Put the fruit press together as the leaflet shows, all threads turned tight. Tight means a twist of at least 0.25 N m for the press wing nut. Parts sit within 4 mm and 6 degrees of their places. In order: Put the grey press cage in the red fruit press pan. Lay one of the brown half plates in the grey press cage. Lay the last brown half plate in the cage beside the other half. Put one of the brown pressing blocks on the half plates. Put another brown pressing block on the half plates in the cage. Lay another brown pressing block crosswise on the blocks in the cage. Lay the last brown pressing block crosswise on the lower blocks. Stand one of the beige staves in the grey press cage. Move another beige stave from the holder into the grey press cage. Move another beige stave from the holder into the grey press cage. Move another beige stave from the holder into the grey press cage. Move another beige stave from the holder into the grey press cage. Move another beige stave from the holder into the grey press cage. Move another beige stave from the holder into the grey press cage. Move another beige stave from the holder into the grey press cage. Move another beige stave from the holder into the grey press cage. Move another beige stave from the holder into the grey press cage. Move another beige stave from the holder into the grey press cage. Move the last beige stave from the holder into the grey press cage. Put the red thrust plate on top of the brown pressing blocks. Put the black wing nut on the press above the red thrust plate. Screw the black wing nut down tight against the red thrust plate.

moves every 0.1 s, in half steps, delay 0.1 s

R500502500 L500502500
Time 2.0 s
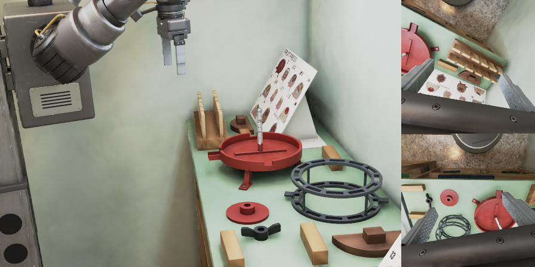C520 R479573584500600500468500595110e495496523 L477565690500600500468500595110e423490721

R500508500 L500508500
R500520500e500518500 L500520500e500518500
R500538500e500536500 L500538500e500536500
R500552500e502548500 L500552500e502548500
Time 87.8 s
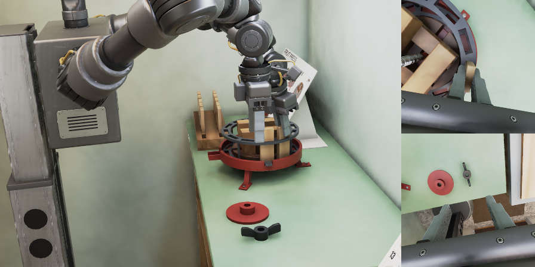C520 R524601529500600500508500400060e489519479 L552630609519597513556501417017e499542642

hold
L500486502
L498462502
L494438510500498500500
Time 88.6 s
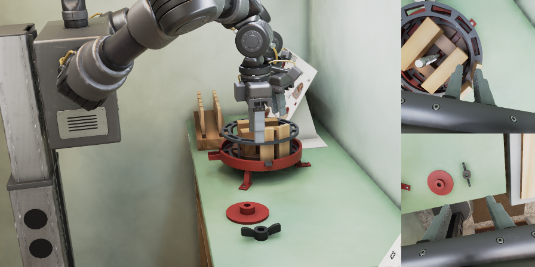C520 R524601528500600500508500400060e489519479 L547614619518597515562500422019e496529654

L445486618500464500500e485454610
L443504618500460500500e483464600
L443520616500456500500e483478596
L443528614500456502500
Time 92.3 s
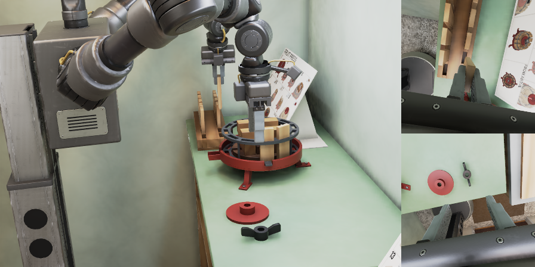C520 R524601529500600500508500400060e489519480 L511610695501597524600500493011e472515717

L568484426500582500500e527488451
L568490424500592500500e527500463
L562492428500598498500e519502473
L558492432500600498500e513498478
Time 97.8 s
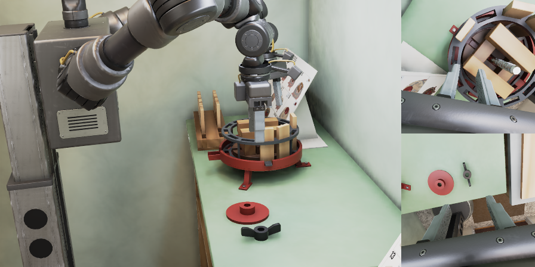C520 R524601529500600500508500400060e489519479 L546620647516597482424500435032e492534703

L442512558500408500500e473496551
L442512558500408502500e479496537
L442514560500406502500e483498528
L442512560500406502500e487496518
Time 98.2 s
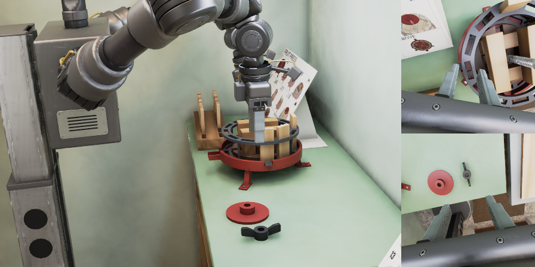C520 R524601529500600500508500400060e489519479 L534622659524597495479500402032e487533712

L442512558500406502500e490496514
L442510556500406500500e492492508
L438512558502406500500e488474502
L436512560502406502500e488474500
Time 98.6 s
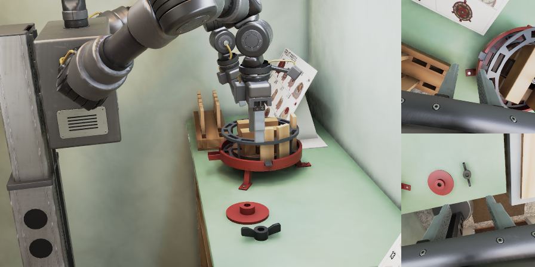C520 R524601529500600500508500400060e489519479 L523624671523597510543499410032e484531714

L432512564500406502500e486486510
L430514566500406502500e482482513
L426516568500408502500e475482521
L418514572500410502500e467494537
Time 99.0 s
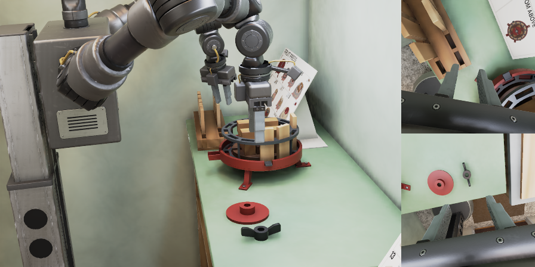C520 R524601529500600500508500400060e489519479 L509627685511597521589500455032e480527718

L422514566500424500500e463506549
L438510554500446500500
L461508535500468502500
L482504515502486502500
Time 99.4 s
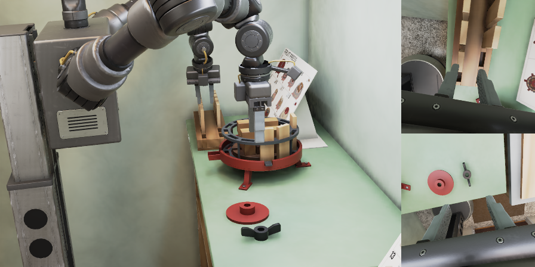C520 R524601529500600500508500400060e489519479 L495629697500597524600499501032e473528727

hold
hold
hold
L500530502
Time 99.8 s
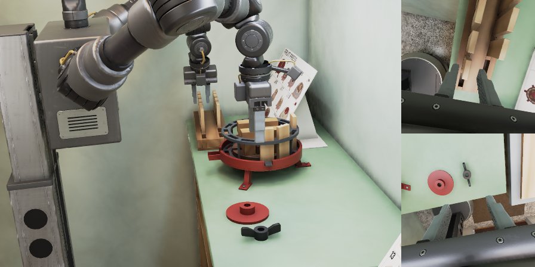C520 R525601529500600500508500400060e489519479 L493629698499597525600500505032e473528727

L500556502
L500564500
L502552500500500500468
L500532500
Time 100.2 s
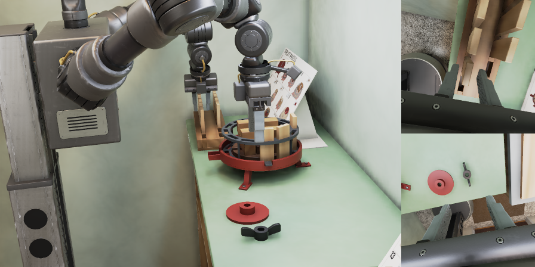C520 R525601529500600500508500400060e489519479 L494640698498597524600501505032e478537726

hold
hold
hold
L500502500
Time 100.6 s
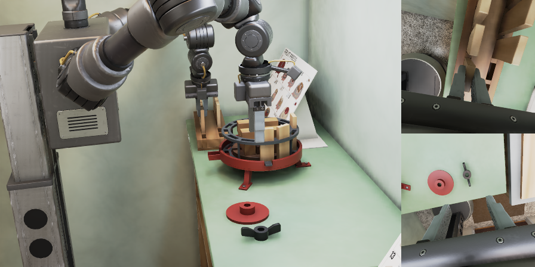C520 R524601529500600500508500400060e489519479 L493641698498597525600500504011e478538727

L500498500
L500476500
L500446500
L500410500e462428501
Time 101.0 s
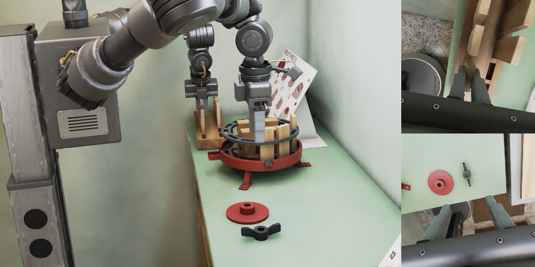C520 R525601529500600500508500400060e489519479 L494638698499597524600500505011e476534727

L500388498e450414499
L502386496500502500500e448418497
L508400490500506500500e454420483
L533430475500524500500e483430460
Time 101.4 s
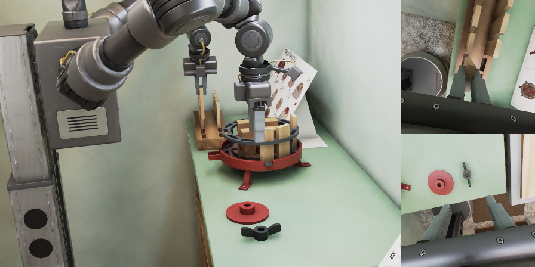C520 R524601529500600500508500400060e489519480 L494616698499597524600500503011e466518726

L559456456500546502500e512452444
L580476440500568502500e530478445
L588484433500584500500e531490451
L586488432500592498500e531502465
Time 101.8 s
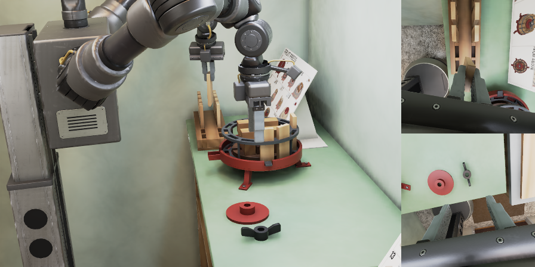C520 R524601529500600500508500400060e489519479 L506607688507597523595501468011e470511715

L578488438498594498500
L572490442498594498500
L570490444498594498500
L568490442500594498500
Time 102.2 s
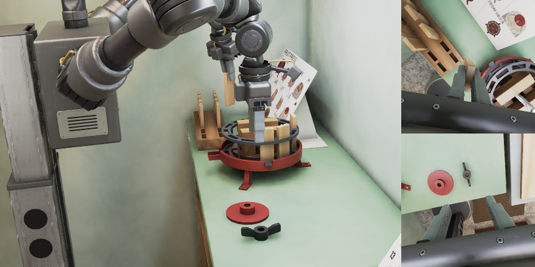C520 R524601529500600500508500400060e489519479 L522604676519597513555500416011e475513711

L568490442500594498500e514506484
L566490440498594498500e517504478
L566488440498594500500
L568488440498594500500
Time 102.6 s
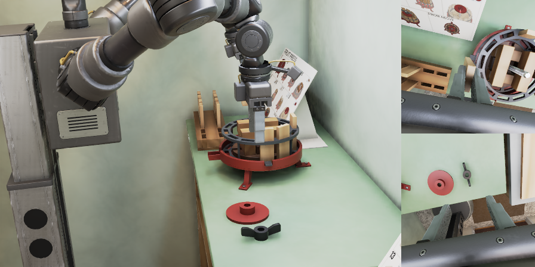C520 R524601529500600500508500400060e489519479 L536602663524597498491500400011e479514706

L572490436498592500500
L578488432500590498500
L578490430500584498500
L562508444500562498500
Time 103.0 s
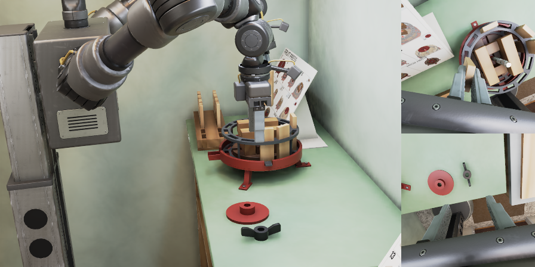C520 R524601529500600500508500400060e489519480 L551599650517597484433500426011e487517692

L543530461500538498500
L521548483500516498500
L506554496
L500538502498500500500
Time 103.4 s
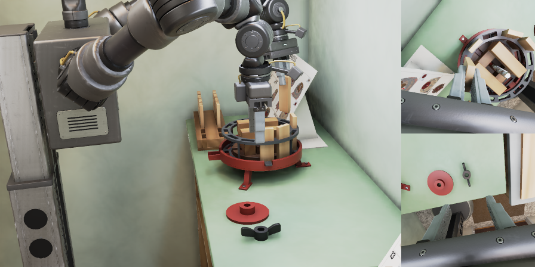C520 R524601529500600500508500400060e489519479 L559605643513597480417500444011e493523685

hold
hold
hold
hold
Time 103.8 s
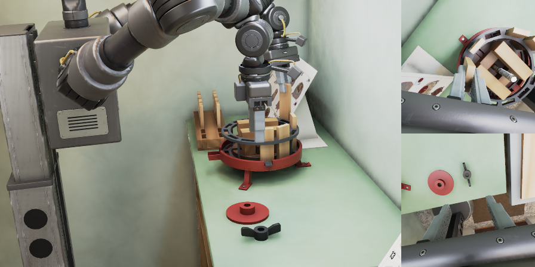C520 R524601529500600500508500400060e489519479 L559609643513597480417499444011e493524686

L498504502
L498508502
L498516500
L498526498
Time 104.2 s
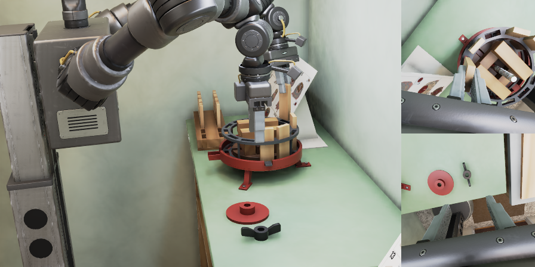C520 R524601529500600500508500400060e489519479 L558609643513597480417500444011e493525687

L500542500
L500556502
L500566500
L500566500e518552511
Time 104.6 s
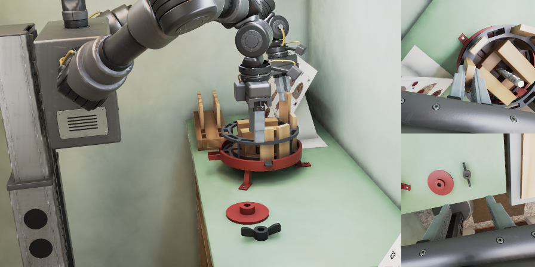C520 R524601529500600500508500400060e489519479 L558618643513597480417500444011e496531687

L500558500e516550510
L498548500
L500528500
hold
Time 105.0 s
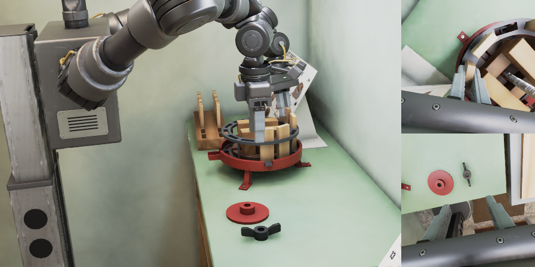C520 R525601529500600500508500400060e489519479 L558629643513597480417499444011e498539689

hold
hold
hold
L498502500500500500510
L498502500500500500508
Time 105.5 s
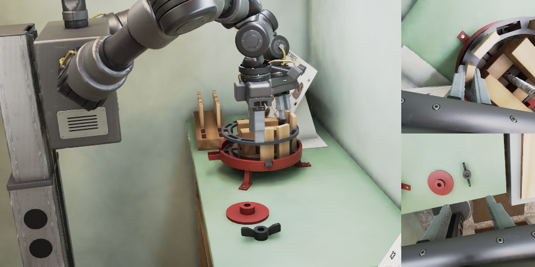C520 R524601529500600500508500400060e489519479 L558630643513597480417500444012e498539689

hold
hold
L500486500
L500458500
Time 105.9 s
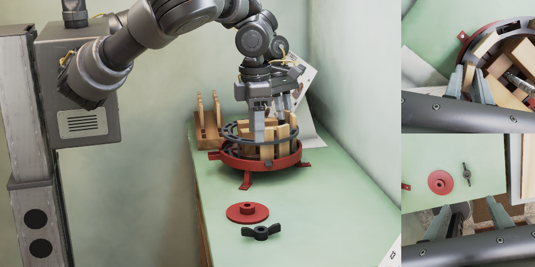C520 R524601529500600500508500400060e489519479 L558629643513597480417499444019e498538689

L492442512500502500500
L477448529502504500500
L456470557504510502500
L438496584506516504500
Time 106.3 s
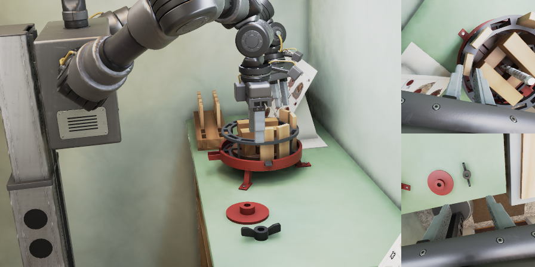C520 R524601528500600500508500400060e489519479 L554619649512597481415500447019e494531694

L423514606508522506513e460488587
L415522614512528506500e457504595
L413522614514532506500e453508591
L413524612514532506500e451514587
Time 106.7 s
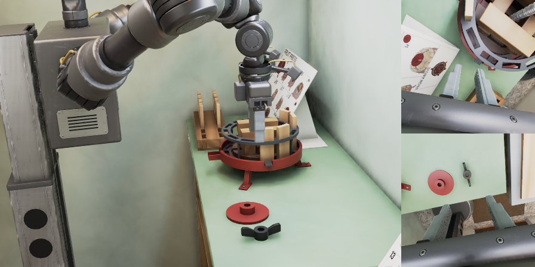C520 R524601529500600500508500400060e489519479 L537622671506599486407501463032e484530713

L415524614514532506500e448520585
L415524616514532504500e442520582
L417524614514530504500e438526580
L417522614512526502500e432530578
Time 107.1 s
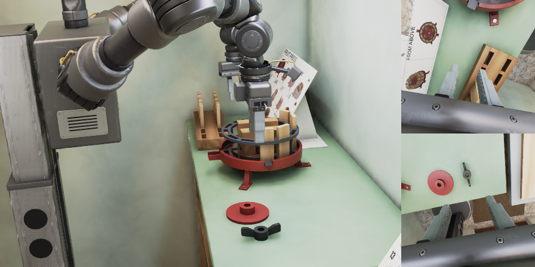C520 R524601529500600500508500400060e489519479 L520626694501600494401501484032e472534731

L427520600510520502500
L442516576508514502500
L465510545506508502500
L483506520
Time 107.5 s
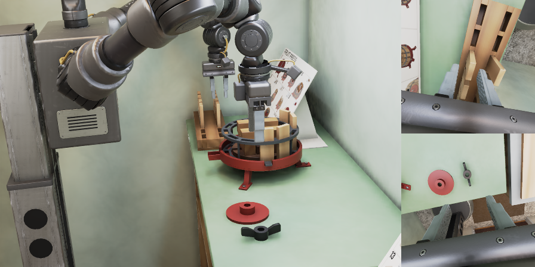C520 R524601529500600500508500400060e489519479 L508629710500600500400500495032e461538742

hold
hold
hold
L500528502
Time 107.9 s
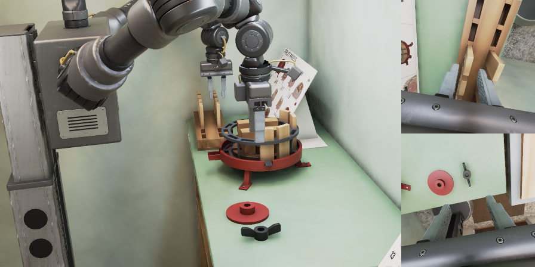C520 R524601529500600500508500400060e489519479 L508629711500600500400500495032e460538742

L500554502
L500564500
L502554500500500500468
L500534500
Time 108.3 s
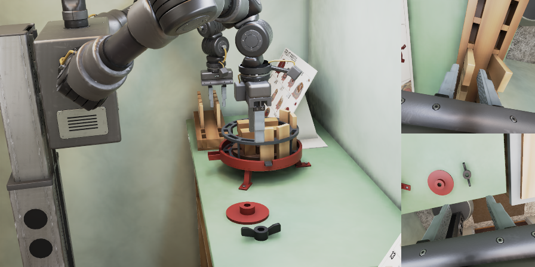C520 R525601529500600500508500400060e489519479 L508640711499600500400499495032e463544742

hold
hold
hold
hold
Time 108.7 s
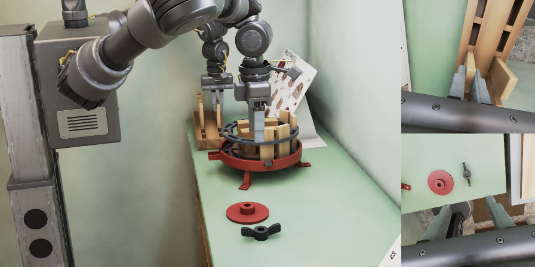C520 R524601529500600500508500400060e489519479 L508642711500600500400500495011e464545742

L500496500
L500472500
L500442500
L500406498
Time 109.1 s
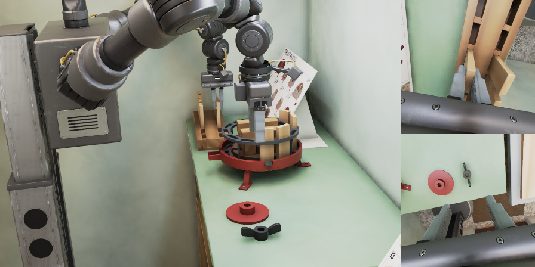C520 R525601529500600500508500400060e489519479 L508636711500600500400500495011e462542742

L500384498
L502382496500500500500
L508398486500496500500e487428474
L525428463500486502500e515434454
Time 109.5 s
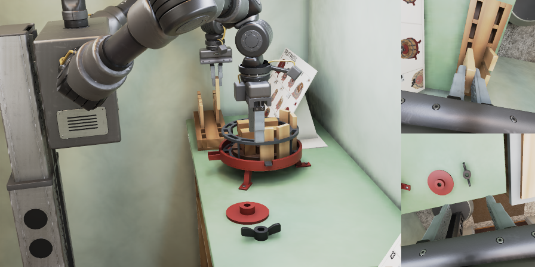C520 R524601529500600500508500400060e489519479 L508613710500600500400500494011e457529740

L546454435500474502500e546454441
L563474410500458500500e570476430
L573480394500444500500e578480416
L575482388500436500500e577474400
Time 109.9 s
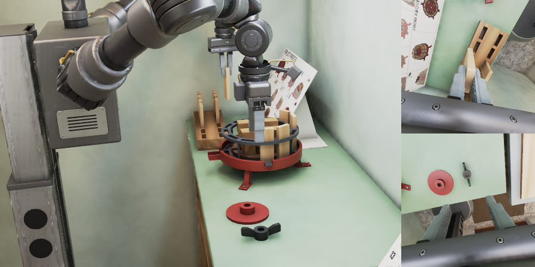C520 R524601529500600500508500400060e489519479 L520606694499600500406499467011e470522726

L575482388500432498500e571480396
L575480388500430498500
L573482390500432498500e561496390
L573482392500438498500e553494379
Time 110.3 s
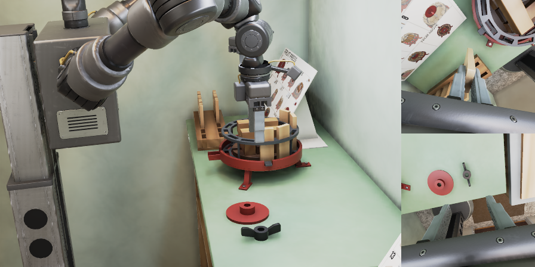C520 R524601529500600500508500400060e489519479 L535601671499600500432500427011e484519703

L571486400500446498500e547502381
L554504420500464498500e539518409
L538528443500478500500e530528439
L519548475
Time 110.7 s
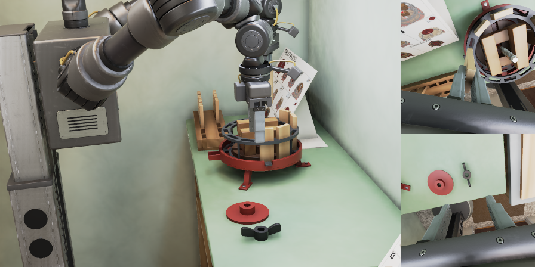C520 R524601528500600500508500400060e489519479 L547602654500600500455500411011e492522683

L506554494498496500500
L500538502
hold
hold
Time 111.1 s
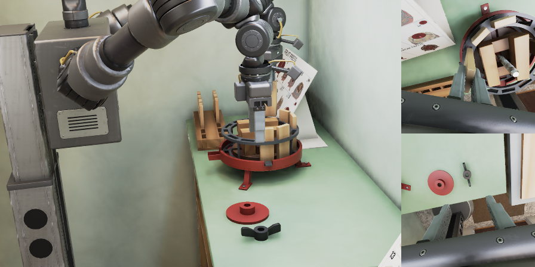C520 R525601529500600500508500400060e489519479 L548609653500600499457499410011e495526683

hold
L500502500
hold
L500506502
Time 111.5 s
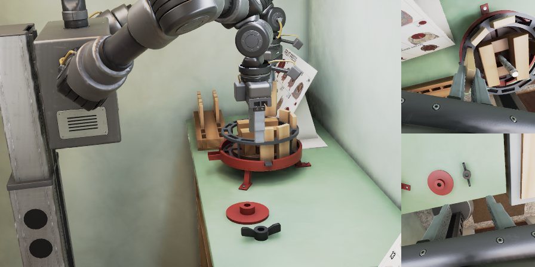C520 R524601529500600500508500400060e489519479 L548609653500600500456499410011e495526684

L498510500
L498518500502500498500
L500526500
L500542500500500500500
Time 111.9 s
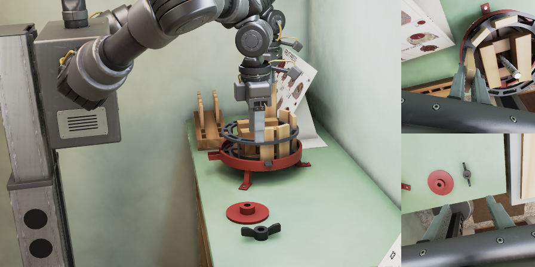C520 R524601529500600500508500400060e489519479 L548612653500600500456501410011e495528684

L500554500
L500566500
L500568500
L498560500
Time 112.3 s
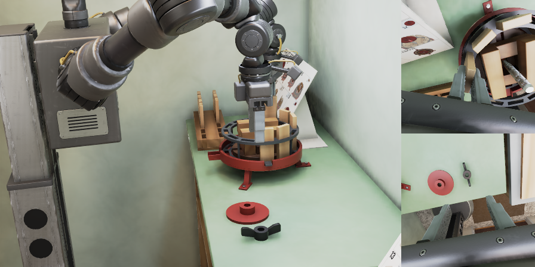C520 R524601529500600500508500400060e489519479 L548624653500600500456500410011e498536685

L498548500
L500526500
L500512500
hold
